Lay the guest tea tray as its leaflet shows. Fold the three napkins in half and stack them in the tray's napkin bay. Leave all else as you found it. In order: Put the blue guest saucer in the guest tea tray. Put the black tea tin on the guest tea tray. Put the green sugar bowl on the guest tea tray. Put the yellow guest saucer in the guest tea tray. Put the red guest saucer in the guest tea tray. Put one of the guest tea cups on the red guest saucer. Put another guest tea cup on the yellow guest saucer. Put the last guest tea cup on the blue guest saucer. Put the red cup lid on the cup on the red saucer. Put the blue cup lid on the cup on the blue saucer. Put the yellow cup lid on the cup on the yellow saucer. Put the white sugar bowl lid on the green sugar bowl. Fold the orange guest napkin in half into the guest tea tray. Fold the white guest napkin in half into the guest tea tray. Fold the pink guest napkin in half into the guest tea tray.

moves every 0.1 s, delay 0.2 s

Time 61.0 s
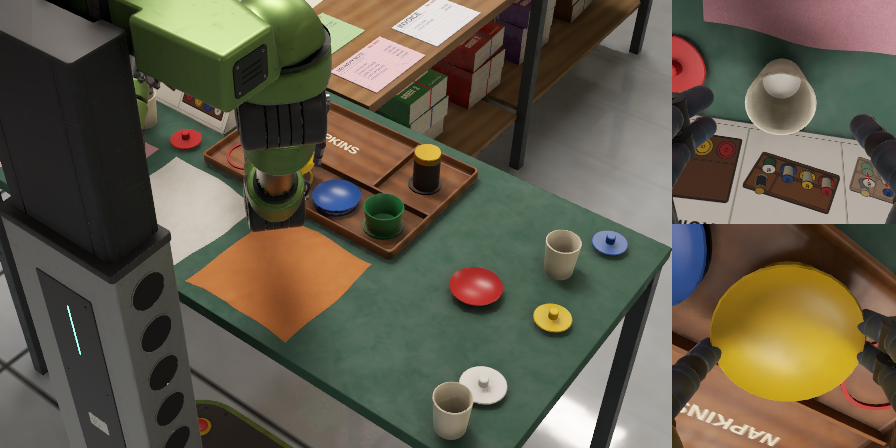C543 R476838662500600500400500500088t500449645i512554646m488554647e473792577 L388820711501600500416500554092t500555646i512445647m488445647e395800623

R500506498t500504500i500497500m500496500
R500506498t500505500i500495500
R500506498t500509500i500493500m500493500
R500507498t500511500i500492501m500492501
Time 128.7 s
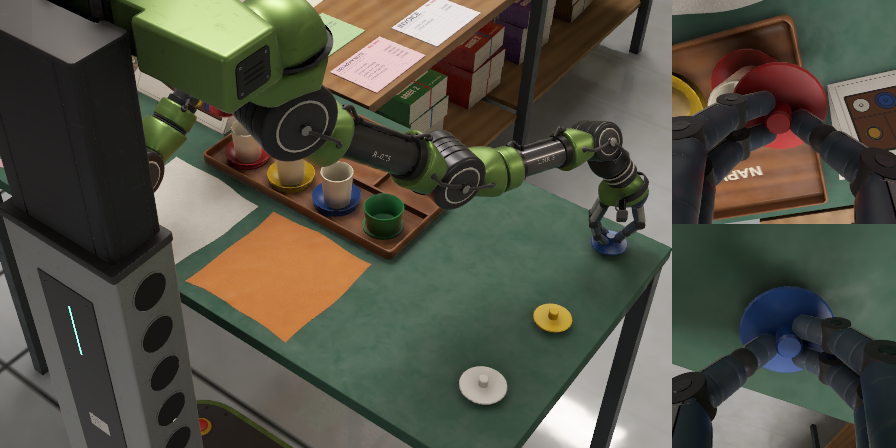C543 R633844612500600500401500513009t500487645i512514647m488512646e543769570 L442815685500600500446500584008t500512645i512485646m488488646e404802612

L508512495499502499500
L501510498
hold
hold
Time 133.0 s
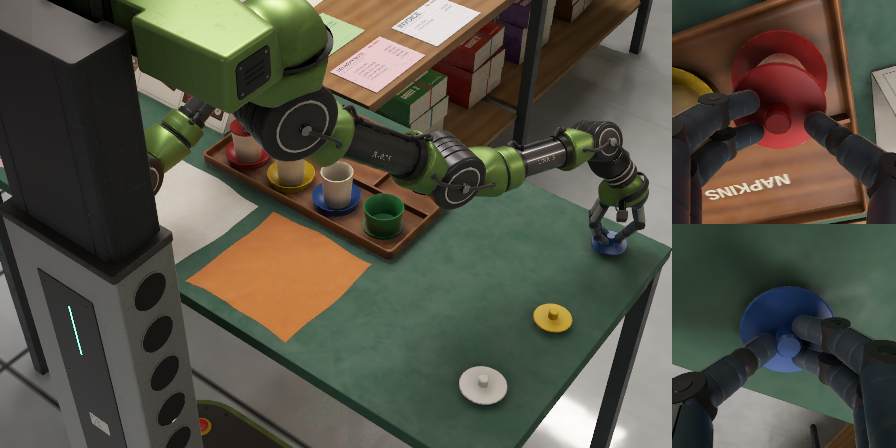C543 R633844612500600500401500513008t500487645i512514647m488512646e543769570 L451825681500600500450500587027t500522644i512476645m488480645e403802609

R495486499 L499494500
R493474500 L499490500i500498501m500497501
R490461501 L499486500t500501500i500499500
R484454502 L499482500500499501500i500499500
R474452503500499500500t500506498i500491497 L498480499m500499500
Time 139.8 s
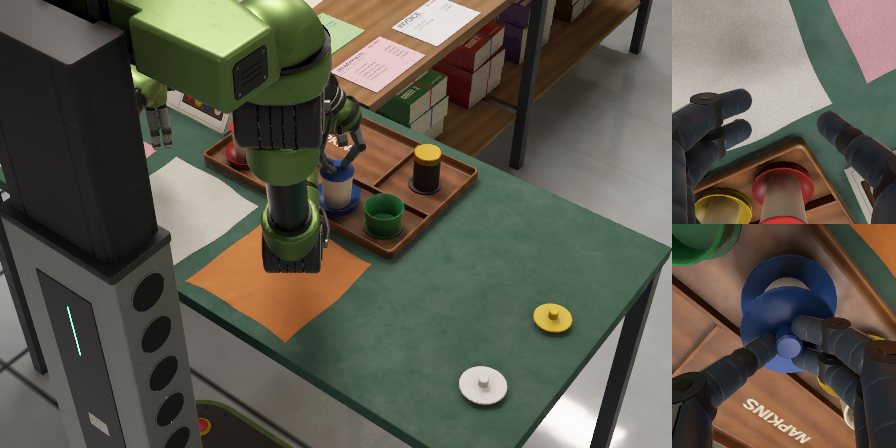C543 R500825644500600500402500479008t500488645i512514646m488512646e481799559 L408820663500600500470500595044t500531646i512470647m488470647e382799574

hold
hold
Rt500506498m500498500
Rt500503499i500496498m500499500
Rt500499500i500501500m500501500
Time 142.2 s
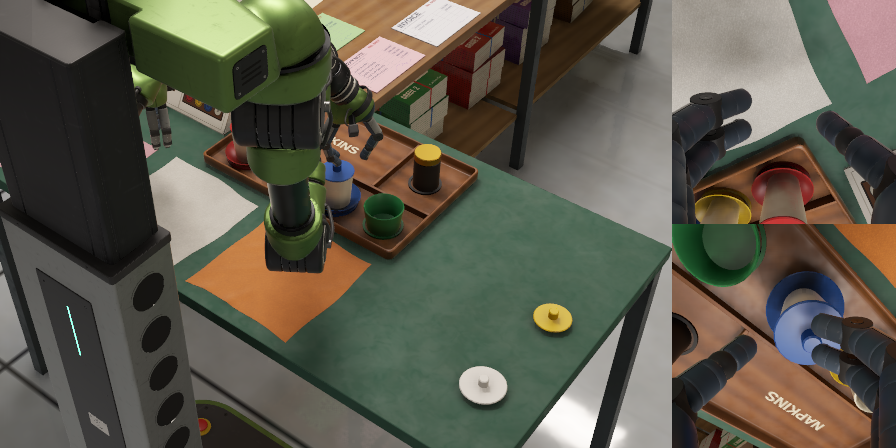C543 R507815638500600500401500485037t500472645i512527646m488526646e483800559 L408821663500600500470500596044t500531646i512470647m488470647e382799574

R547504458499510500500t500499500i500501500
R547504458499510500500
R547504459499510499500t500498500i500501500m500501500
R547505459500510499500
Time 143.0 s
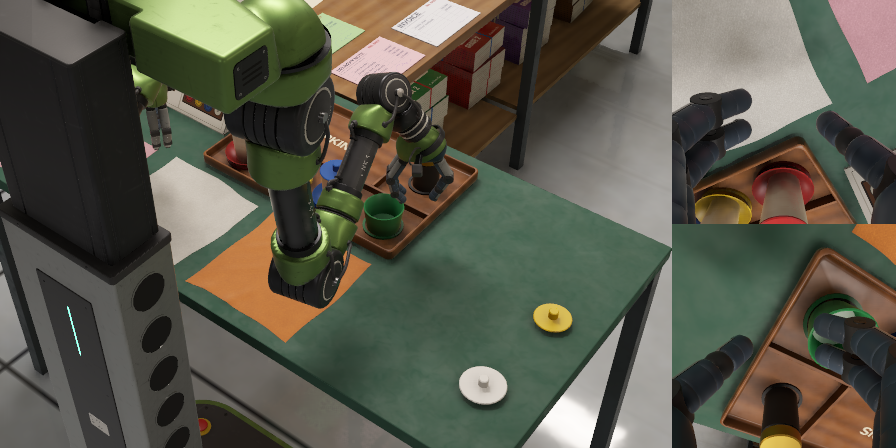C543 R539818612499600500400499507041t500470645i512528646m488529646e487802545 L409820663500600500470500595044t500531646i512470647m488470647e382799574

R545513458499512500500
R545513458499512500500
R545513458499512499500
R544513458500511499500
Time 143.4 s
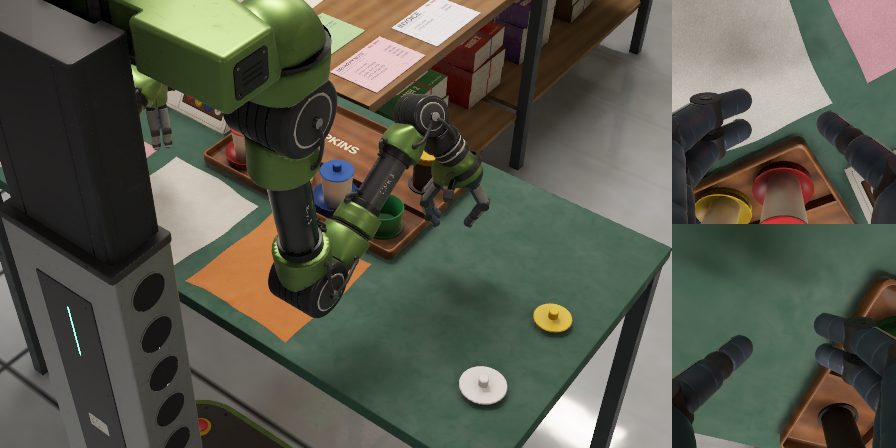C543 R554822598499600500402499521042t500470645i512528646m488529646e488803541 L409820663500600500470500595044t500531646i512470647m488470647e382799574

R544513458500511499500
R544513458500511499500
R545514459500512499500
R545514459499512499500
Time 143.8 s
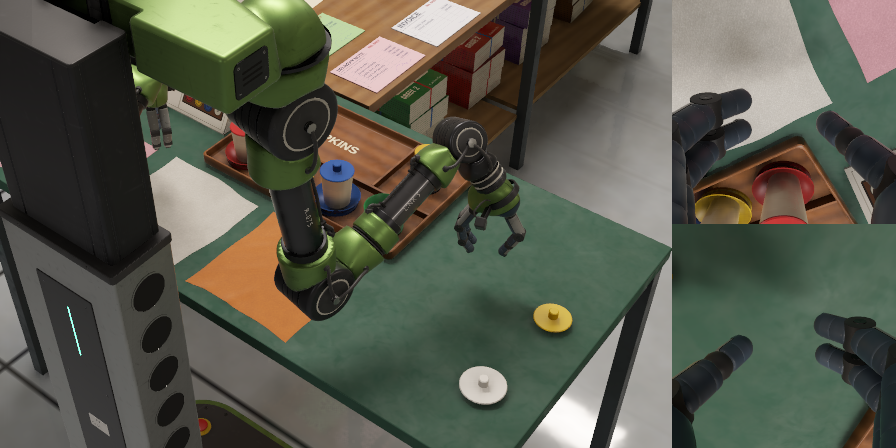C543 R570826585499600500406499533042t500470645i512528646m488529646e491803540 L409820663499600500470500596044t500531646i512470647m488470647e382799574

R544513459499512499500
R540511462499511499500
R535510467500509499500
R527507474500507499500
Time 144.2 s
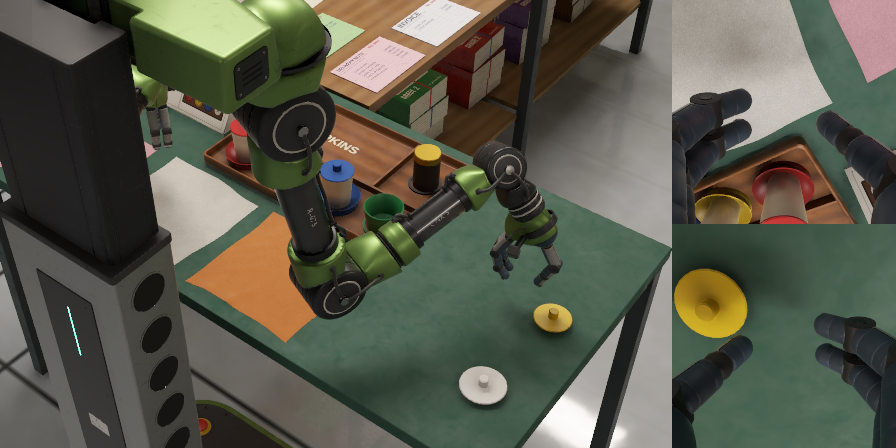C543 R585831571499600500411499545042t500470645i512528646m488529646e497802541 L409820663499600500470500595044t500531646i512470647m488470647e382799574

R518505481500505499500
R510502489
R504501495
hold
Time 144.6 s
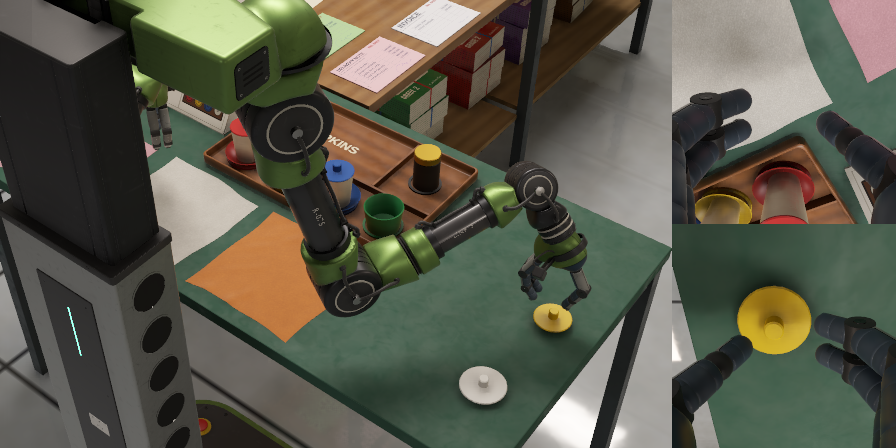C543 R595834562499600500416499553042t500470645i512528646m488529646e503800541 L409820663499600500470500596044t500531646i512470647m488470647e382799574

hold
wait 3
R498499501
hold
hold
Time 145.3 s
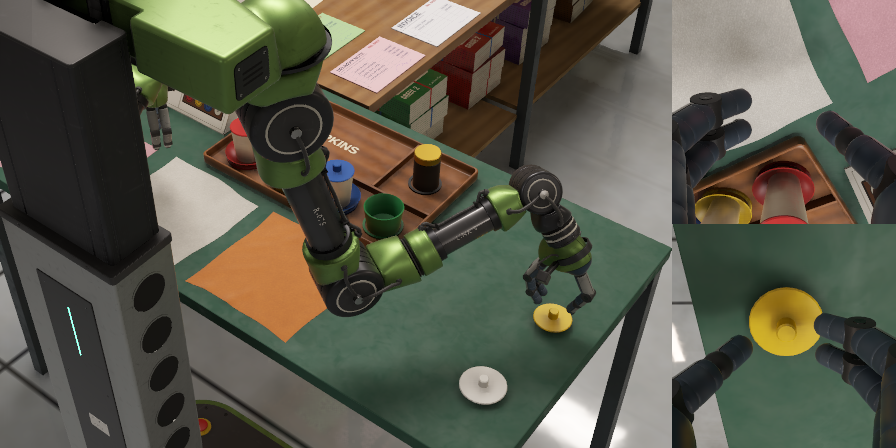C543 R596835561500600500416500554042t500470645i512528646m488529646e504800541 L409820663499600500470500596044t500531646i512470647m488470647e382799574

hold
hold
R502505501t500502500i500499500m500499500
R503511503t500505499i500496499m500496499
R504516504t500501500i500499500m500499500
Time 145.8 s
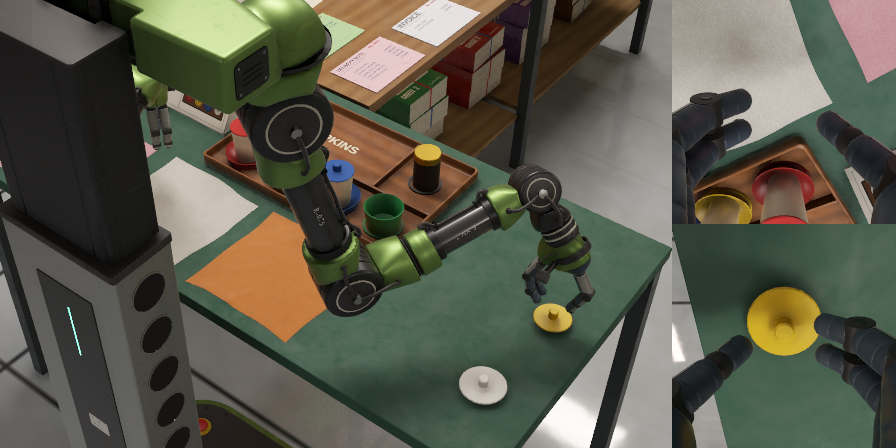C543 R596835561500600500416500554042t500470645i512528646m488529646e503800541 L409820663499600500470500596044t500531646i512470647m488470647e382799574

R503517503t500504500i500497500m500497500
R502518502t500500501i500500501m500500501
R501517501t500504500i500497500m500497500
R500512500t500498500i500501500m500501500
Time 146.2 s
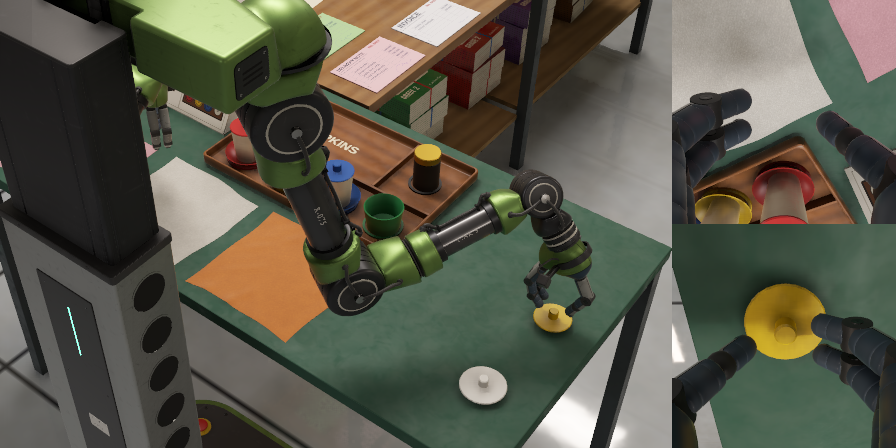C543 R597839562500600500416500554037t500472645i512526646m488527646e504800541 L409820663499600500470500595044t500531646i512470647m488470647e382799574

hold
hold
hold
hold
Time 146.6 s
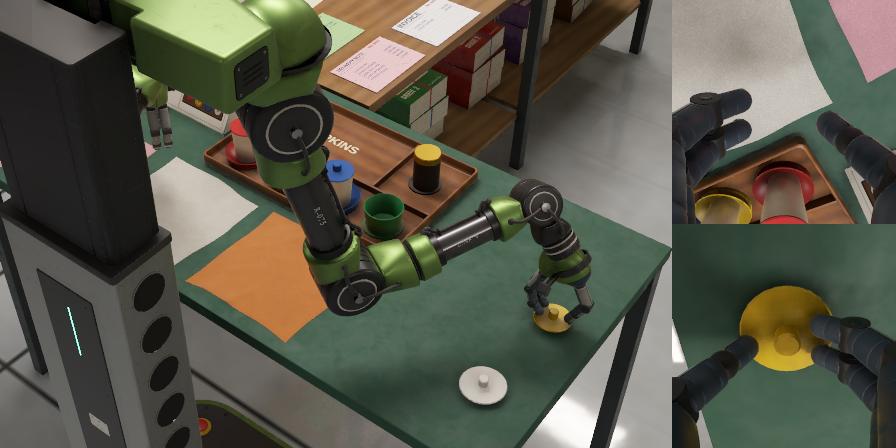C543 R598844563500600500416500554036t500473645i512526646m488526646e504800541 L409820663499600500470500595044t500531646i512470647m488470647e382799574

Rt500503500i500496500m500496500
Rt500504500
Ri500496500m500496500
Rt500504500i500496500m500496500
Rt500504500i500496500m500496500
Rt500504500i500496500m500496500
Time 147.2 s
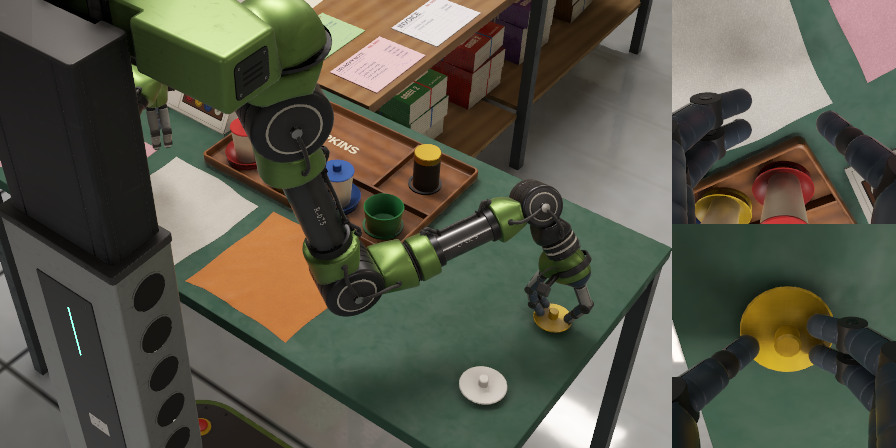C543 R598844563500600500416500554031t500475645i512523646m488524646e504800541 L409820663499600500470500595044t500531646i512470647m488470647e382799574

Rt500504500i500496500m500496500
Rt500504500i500496500m500496500
Rt500504500i500496500m500496500
Rt500504500i500496500m500496500
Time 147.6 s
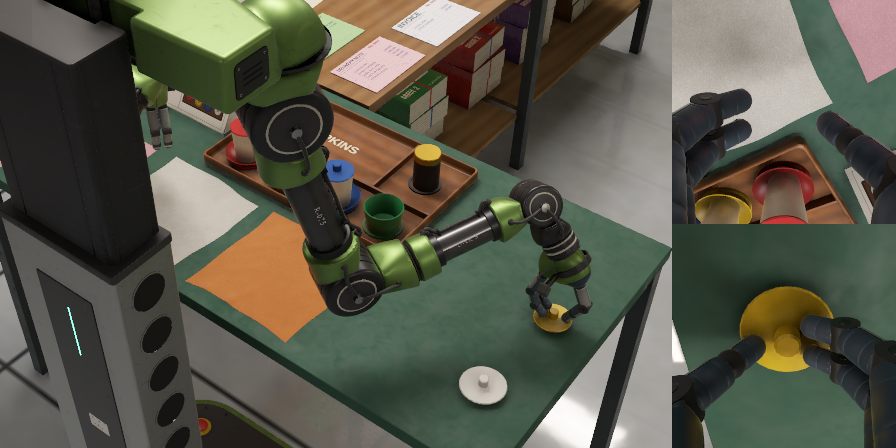C543 R598844563500600500416500554023t500479645i512519646m488520646e504800541 L409820663499600500470500595044t500531646i512470647m488470647e382799574

Rt500504500i500496500m500496500
Rt500504500i500496500m500496500
Rt500504500i500496500m500496500
Rt500499500i500501500m500496500
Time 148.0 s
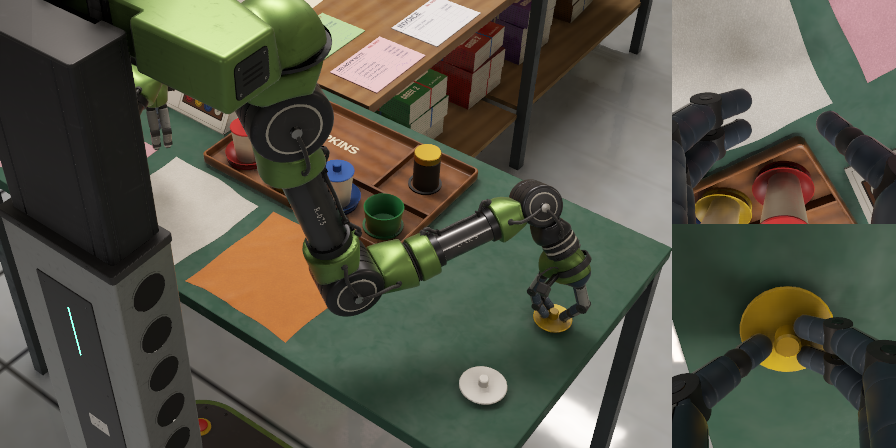C543 R598844563500600500416500554014t500484645i512515646m488515646e504800541 L409820663499600500470500595044t500531646i512470647m488470647e382799574

Rt500501499i500499499m500499499
Rt500505498i500496498m500498499
Rm500498499
hold
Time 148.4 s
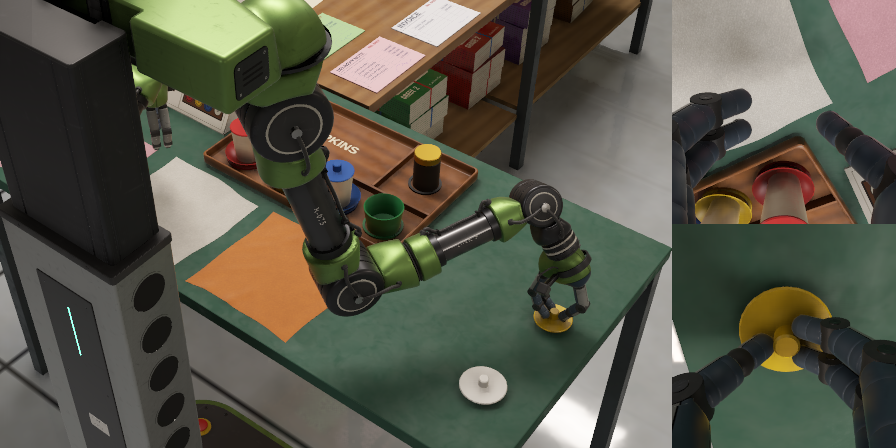C543 R598844563500600500416500554011t500485645i512514647m488512647e504800541 L409820663499600500470500596044t500531646i512470647m488470647e382799574

Rm500497499
hold
Ri500496499
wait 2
R498491500
R497480502499499500500
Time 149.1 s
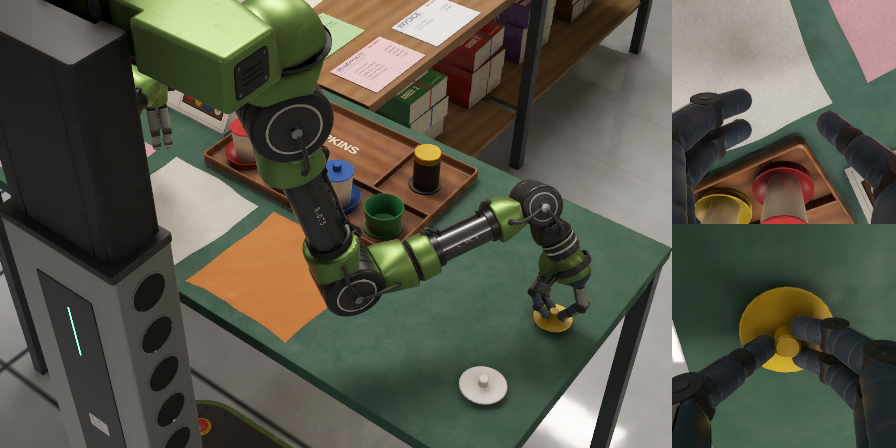C543 R598844563500600500416500554009t500486645i512513646m488512646e504800541 L409820663499600500470500595044t500531646i512470647m488470647e382799574

R494466504499498500500
R491458507499497500500
R481456513500495500500
R470460521500492500500
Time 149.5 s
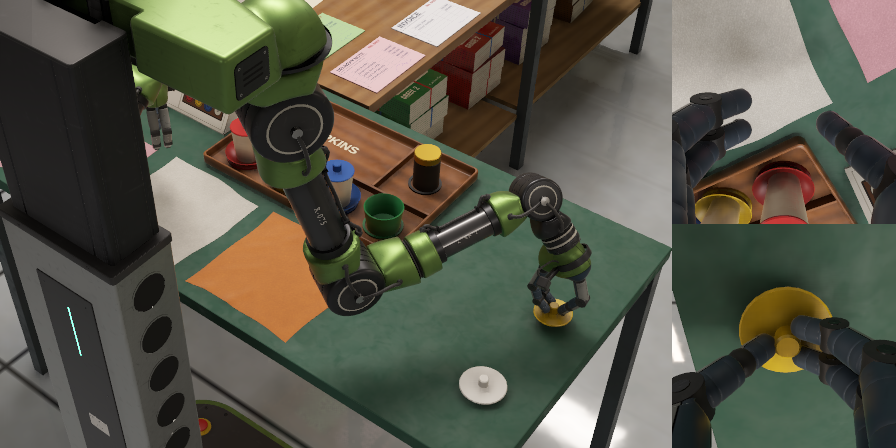C543 R597839563500600500416500554009t500486645i512513646m488512646e504800541 L409820663499600500470500595044t500531646i512470647m488470647e382799574

R459471528500489500500t500505498i500495498m500496498
R453480532500488501500t500506498i500494498m500495498
R450487534500488501500t500507497
R450489535500488501500i500494498
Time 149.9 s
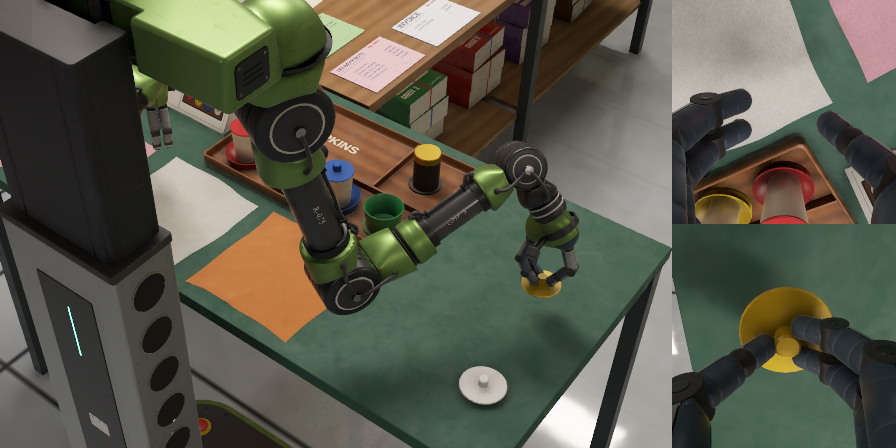C543 R589826569500600499412501547009t500486645i512513646m488512646e501801542 L409820663499600500470500595044t500531646i512470647m488470647e382799574

R449490535500488501500
R450490535501488501500t500506498
R449490535501488501500
R449490535501488500500
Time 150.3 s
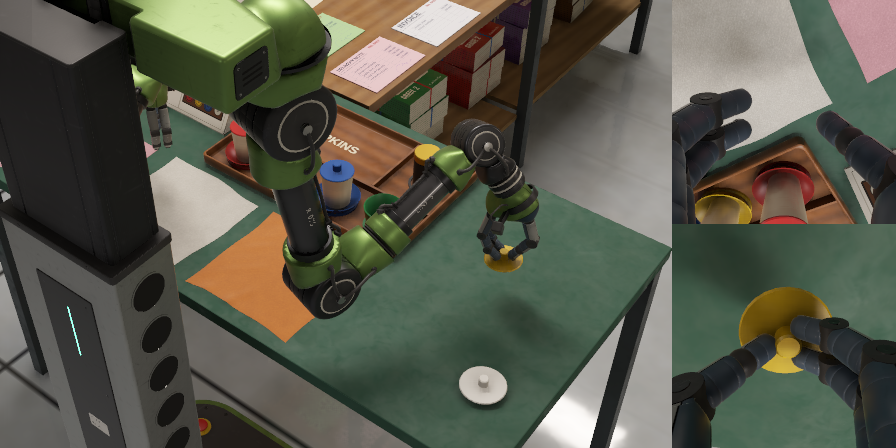C543 R573822580500600499406501534008t500487644i512513646m488512646e493802541 L409820663499600500470500595044t500531646i512470647m488470647e382799574

R449490535500488500500
R449490536500488501500
R450490536500488501500
R449490535501487501500
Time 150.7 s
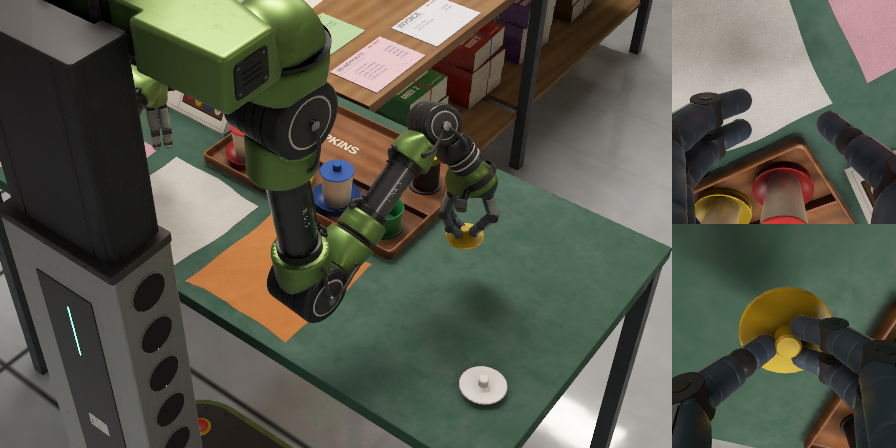C543 R556819592501600499402501521008t500487644i512513646m488512646e487803539 L409820663499600500470500595044t500531646i512470647m488470647e382799574

R449490535501487501500
R449490535501488501500
R450491536500488501500
R451492537500488501500
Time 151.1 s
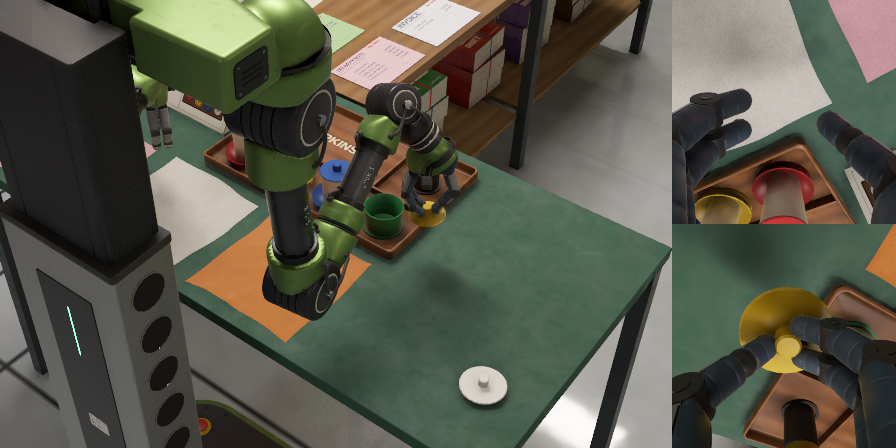C543 R540816604501600499400501507008t500487644i512513646m488512646e485803540 L409821663499600500470500596044t500531646i512470647m488470647e382799574

R452494539500490501500
R453496541501492501500
R454498542501493501500
R455499543501493501500
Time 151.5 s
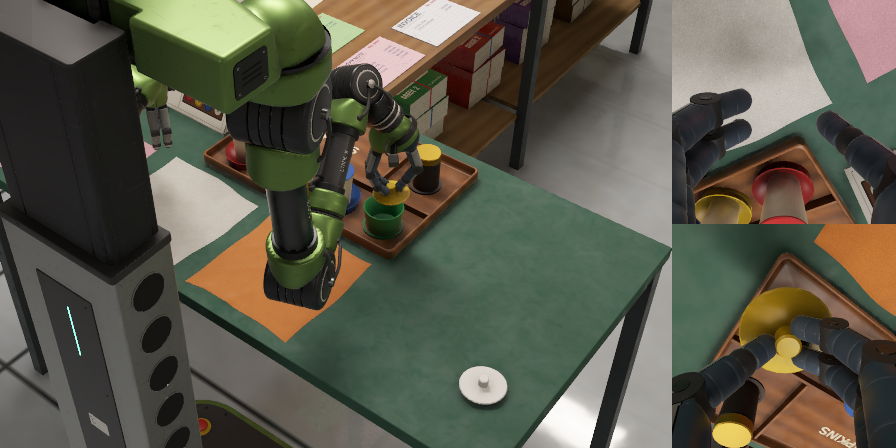C543 R523813616501600499400500494008t500487644i512513646m488512646e485803545 L409820663499600500470500596044t500531646i512470647m488470647e382799574

R456499543500493501500
R456499544500493501500
R456499544501494500500
R456499543501494500500
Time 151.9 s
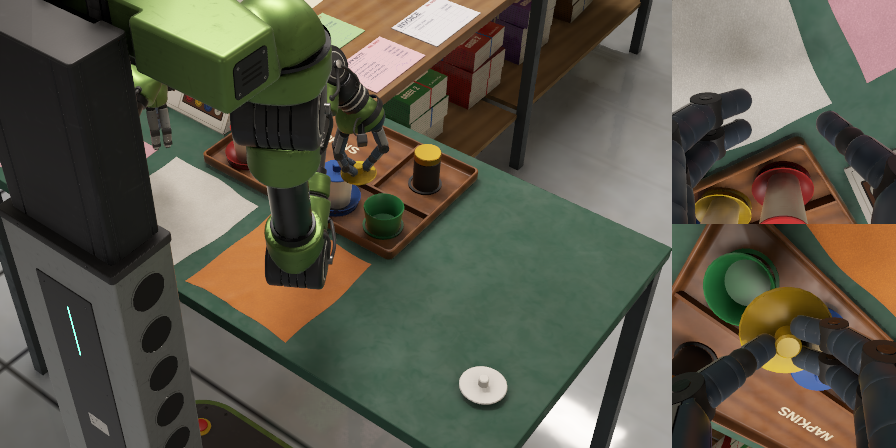C543 R508813630500600499401500486008t500487644i512513646m488512646e483801554 L409821663499600500470500595044t500531646i512470647m488470647e382799574

R456499543501494500500
R456499543500493501500
R456499543501493501500
R457501542501493501500
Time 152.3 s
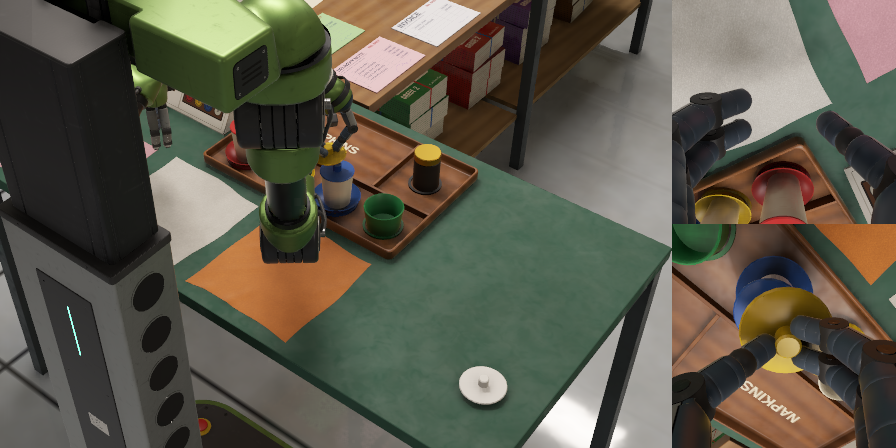C543 R494813644501600499402500479008t500487644i512513646m488512646e480798565 L408821663499600500470500595044t500531646i512470647m488470647e382799574

R463507535
R472514526501496500500
R484518514
R493518506
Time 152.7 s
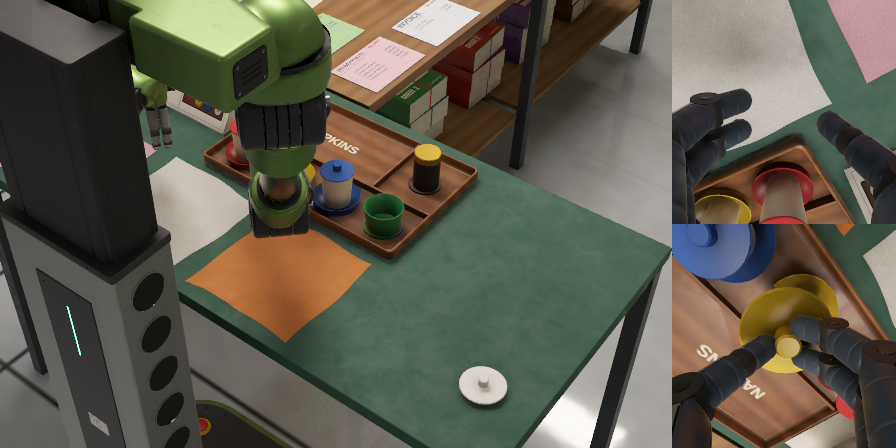C543 R479814659500600499404500471008t500487644i512513646m488512646e474792576 L408821663499600500470500595044t500531646i512470647m488470647e382799574

R498513501t500504499m500496499
R500507499500500501500t500503499i500495498m500497499
hold
hold
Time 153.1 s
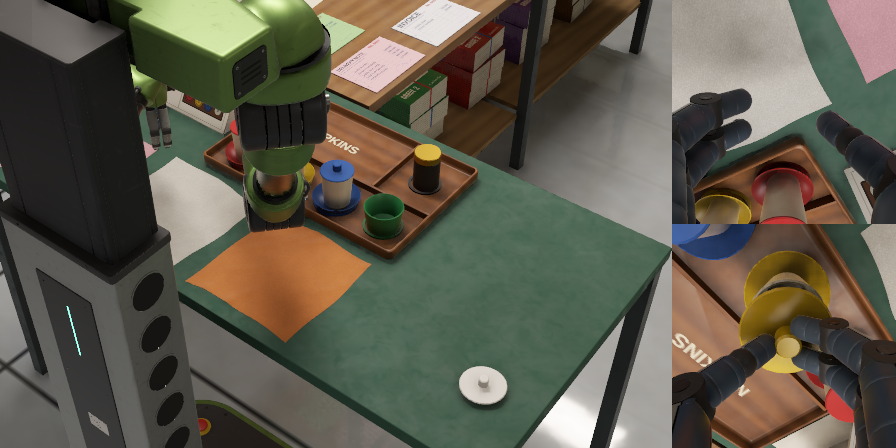C543 R475819662500600499405500469008t500487644i512513646m488512646e473792577 L408821663500600500470500595044t500531646i512470647m488470647e382799574

hold
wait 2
R501498498
hold
R501499498
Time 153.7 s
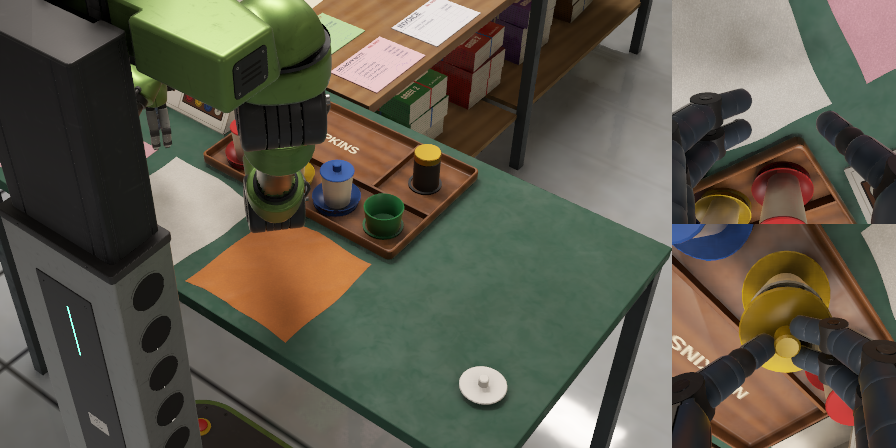C543 R475820663500600499405499469009t500486645i512513646m488512646e473792577 L408821663500600500470500595044t500531646i512470647m488470647e382799574

R501499498
hold
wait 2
R500500498
R499502498
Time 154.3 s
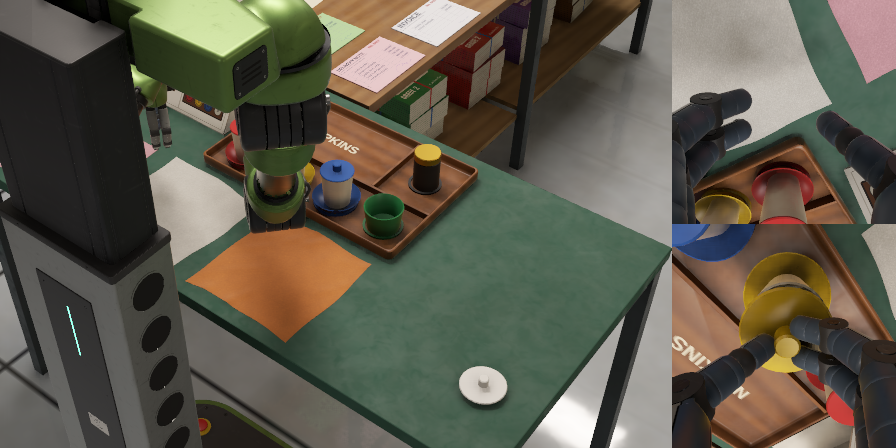C543 R476820662500600499405499469009t500486645i512513646m488512646e473792577 L408821663500600500470500595044t500531646i512470647m488470647e382799574

R499504497501499499500
R499505498
R500505498
R500505498
R500505498
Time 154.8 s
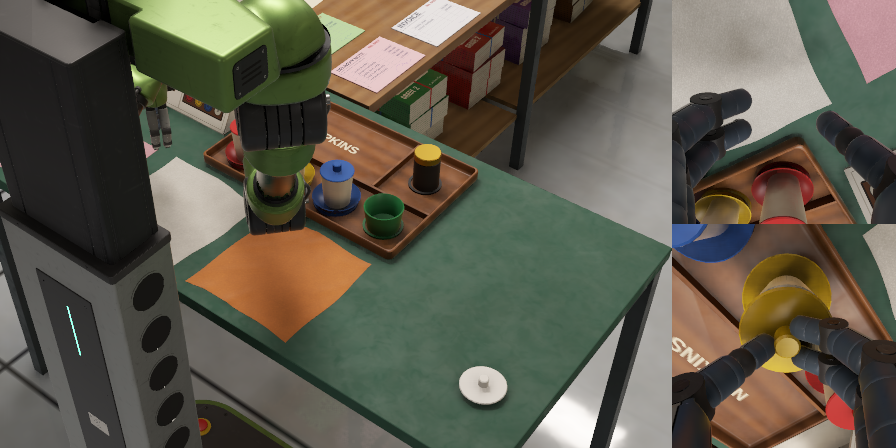C543 R475821662500600500405500469009t500486645i512513646m488512646e473792576 L408821663500600500470500596044t500531646i512470647m488470647e382799574

R500505498
R500505499
R500506499
R500506499
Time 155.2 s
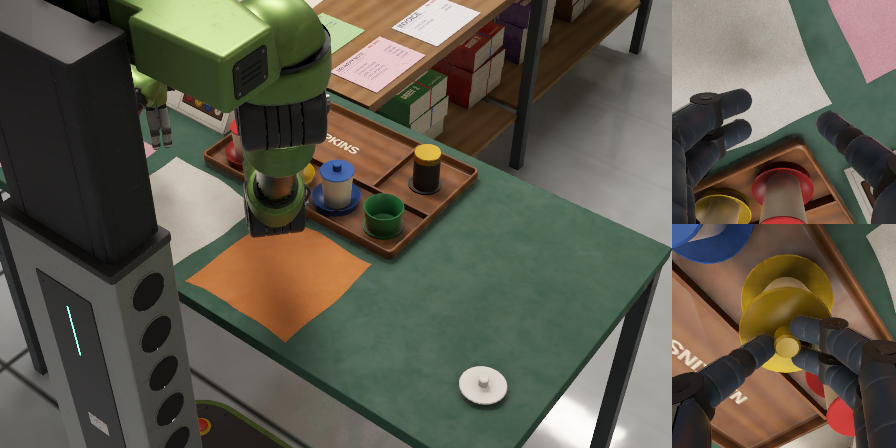C543 R475823662501600500405501469009t500486645i512513646m488512646e473793575 L408821663500600500470500595044t500531646i512470647m488470647e382799574

R500506499
R500504498
R500499498t500505498
Ri500496499
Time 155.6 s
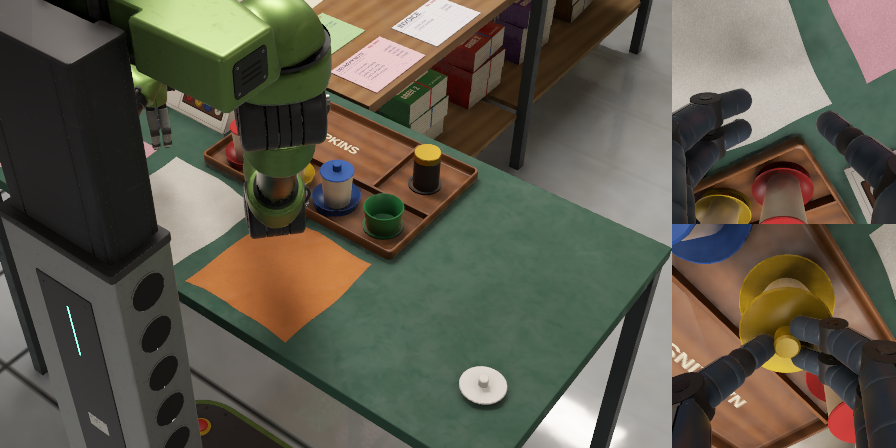C543 R475825662501600500405501469009t500486645i512512646m488512646e473793575 L408821663500600500470500596044t500531646i512470647m488470647e382799574

hold
hold
hold
hold
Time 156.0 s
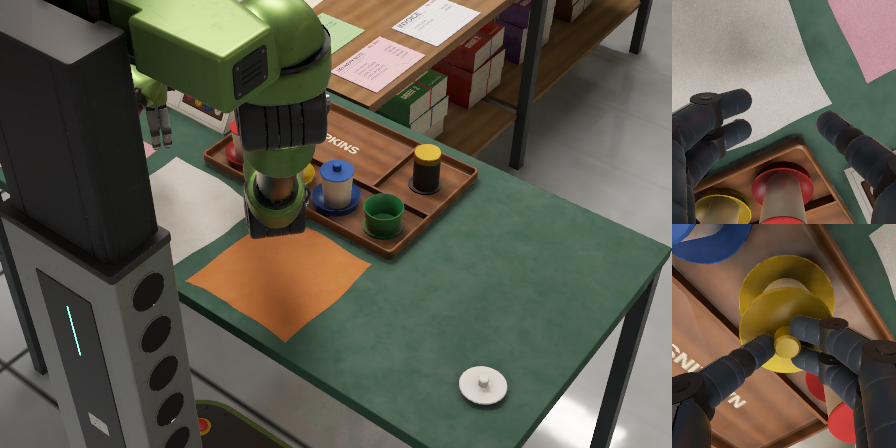C543 R475825662500600500405500469008t500486645i512512646m488512646e473793575 L408821663500600500470500595044t500531646i512470647m488470647e382799574

Rt500503499i500497499m500498500
Rt500501500i500499500m500499500
Rt500499500i500501500m500501500
Rt500497500i500503500m500503500
Rt500496500i500504500m500504500
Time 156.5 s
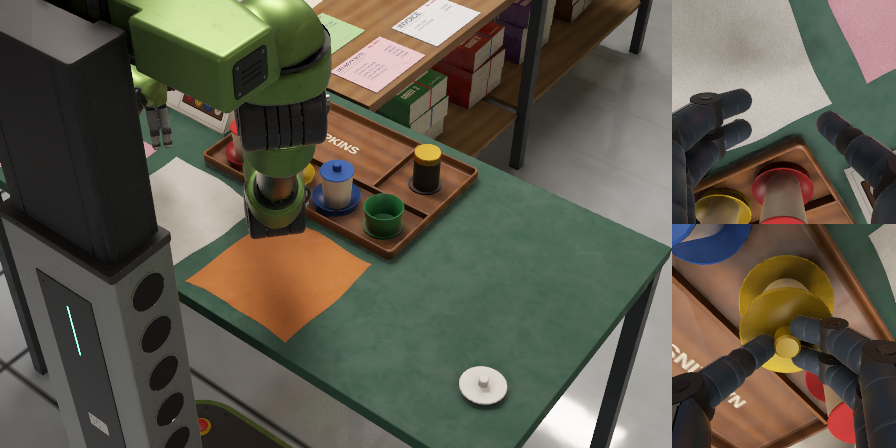C543 R475825662501600500405500469010t500485645i512513646m488512646e473793575 L408821663500600500470500595044t500531646i512470647m488470647e382799574

Rt500494500i500506500m500507500
Rt500491500i500510500m500510500
hold
hold
Rt500497501m500503501
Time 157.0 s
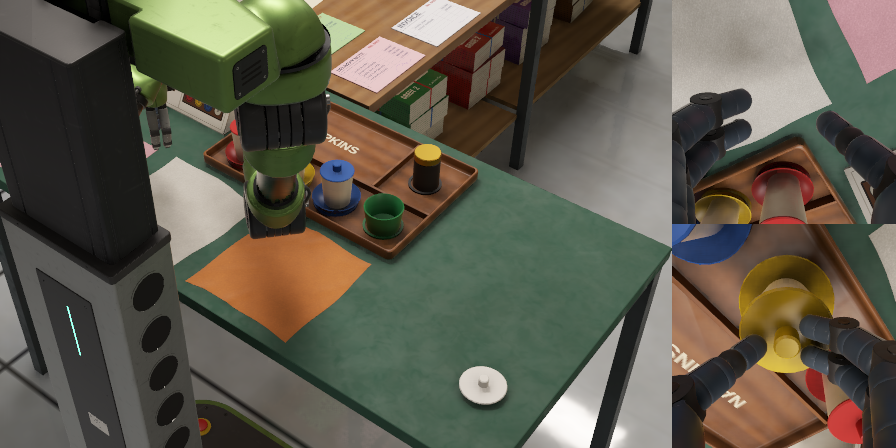C543 R475825662501600500405501469025t500478645i512521646m488520646e473793575 L408821663500600500470500595044t500531646i512470647m488470647e382799574

hold
hold
R501490499m500501500
R502480498500501501500t500499500i500502501m500502500
R508471491500502501500
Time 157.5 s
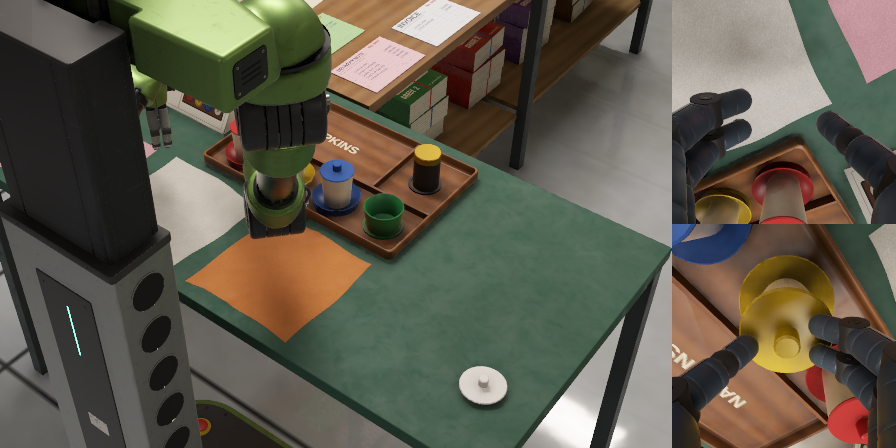C543 R475825662501600500405501469034t500474646i512525646m488525647e473793575 L408821663500600500470500596044t500531646i512470647m488470647e382799574

R515470481500503501500t500498500
R526478467500505500500i500501500
R534489456500507500500m500501500
R539497449500508500500
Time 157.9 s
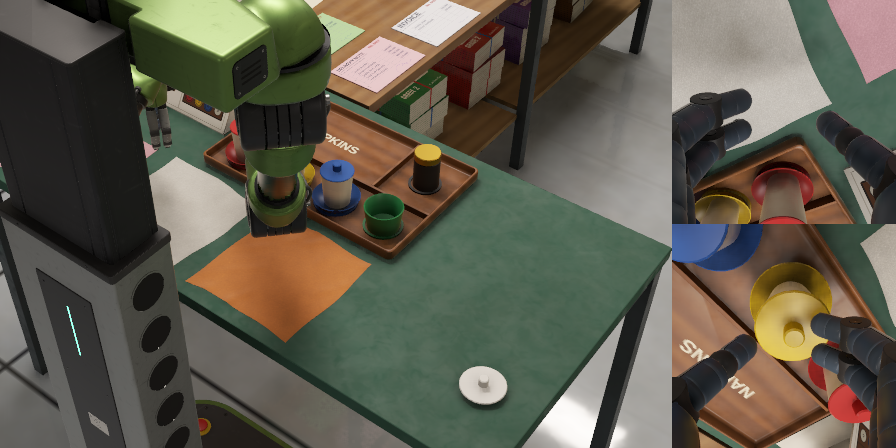C543 R478816659500600500404500471037t500472646i512526647m488526647e474793575 L408821663500600500470500596044t500531646i512470647m488470647e382799574

R541500447500508500500t500499500i500501500m500502500
R541501447499508500500m500501500
R541502447499508500500i500502500m500501500
R541502447499508499500
